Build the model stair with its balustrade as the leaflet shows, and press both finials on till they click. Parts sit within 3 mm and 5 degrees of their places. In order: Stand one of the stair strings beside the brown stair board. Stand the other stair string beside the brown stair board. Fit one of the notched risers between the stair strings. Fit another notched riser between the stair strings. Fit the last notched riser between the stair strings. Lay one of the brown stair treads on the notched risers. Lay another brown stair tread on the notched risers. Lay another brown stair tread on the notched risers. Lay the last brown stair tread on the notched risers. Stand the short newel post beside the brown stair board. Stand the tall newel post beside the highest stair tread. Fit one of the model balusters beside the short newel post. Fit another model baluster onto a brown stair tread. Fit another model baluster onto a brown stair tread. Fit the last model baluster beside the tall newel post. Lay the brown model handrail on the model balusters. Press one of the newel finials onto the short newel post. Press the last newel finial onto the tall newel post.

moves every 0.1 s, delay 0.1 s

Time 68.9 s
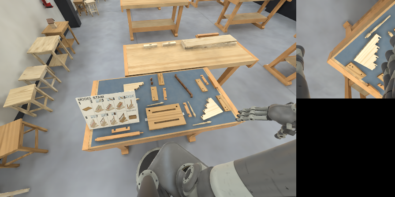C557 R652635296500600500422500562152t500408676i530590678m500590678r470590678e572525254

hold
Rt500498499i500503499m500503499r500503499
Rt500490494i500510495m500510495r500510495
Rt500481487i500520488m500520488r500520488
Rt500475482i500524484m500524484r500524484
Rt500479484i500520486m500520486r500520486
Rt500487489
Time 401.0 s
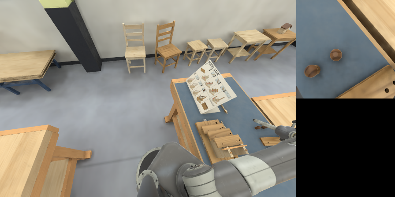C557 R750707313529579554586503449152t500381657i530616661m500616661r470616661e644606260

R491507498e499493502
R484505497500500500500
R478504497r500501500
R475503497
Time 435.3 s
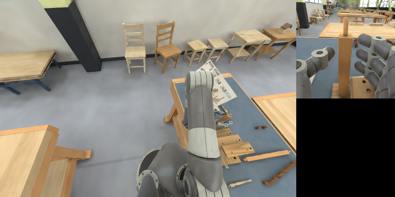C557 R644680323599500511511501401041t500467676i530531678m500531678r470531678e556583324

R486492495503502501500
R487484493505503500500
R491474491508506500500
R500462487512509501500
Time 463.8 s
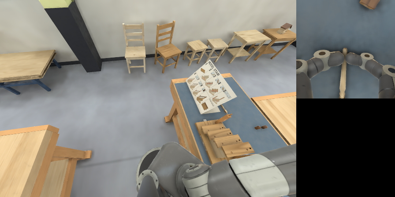C557 R670716227500600500517500401002t500485658i530625657m500510660r470625657e628563258

Ri500493506m500495498r500493506
Rt500503499i500492506r500492506
Ri500492506r500492506
Ri500492506r500492506
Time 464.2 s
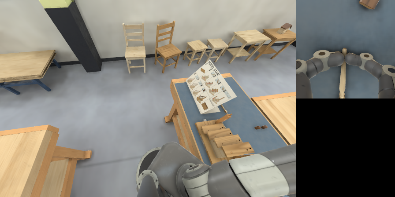C557 R670716227500600500517500401000t500485657i530618663m500508660r470618663e628563259

R500499501t500503499i500492506r500492505
R499497501i500492505r500492505
R499496501i500492505m500495498r500492505
R500494500i500492505r500492505
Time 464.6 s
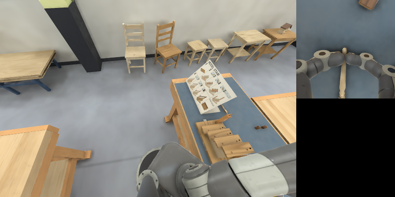C557 R669715227500600499517499401000t500485658i530611667m500509660r470611667e627562259

R500489500i500492505r500493504
R500483500i500493504r500493504
R499480500
R500479500
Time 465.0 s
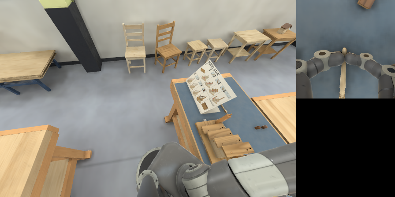C557 R669709227500600500517500401000t500485658i530602673m500508660r470603672e623557260

R500484500
R500493500
hold
hold
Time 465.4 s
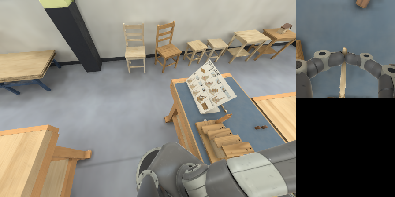C557 R669704227500600500517500401000t500485658i530601673m500508660r470601673e621555260

R504497497
R508492493
R514486488
R520480483
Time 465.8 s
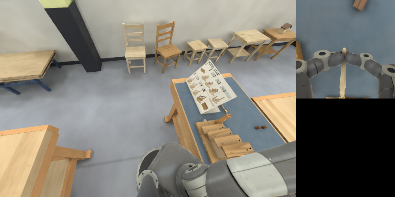C557 R672701225500600500517500401000t500485658i530601673m500508660r470601673e621555259

R527473477
R532469473
R535467471
R536466471
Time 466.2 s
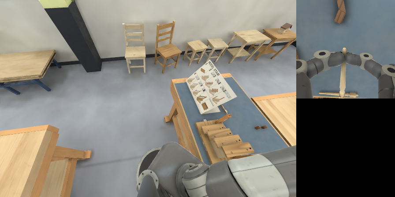C557 R684689214500600500517500401000t500485658i530601673m500508660r470601673e623555254

R536466471
R535467472
R533472479500500498500
R532479490500500496500
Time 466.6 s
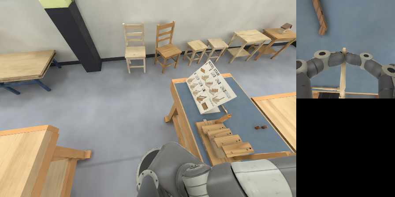C557 R700674202500600500517500401000t500485658i530601673m500508660r470601673e627558247

R533487505500500494500
R535493518500500491500
R536500533500500488500
R535505545501501485500
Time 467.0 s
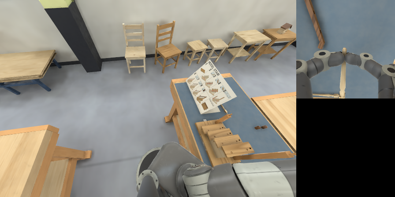C557 R715669206510599500517498401000t500485658i530601673m500508660r470601673e628560249

R533507553501502483500
R531506556501503483500
R527504558502504483500
R524502560503505482500
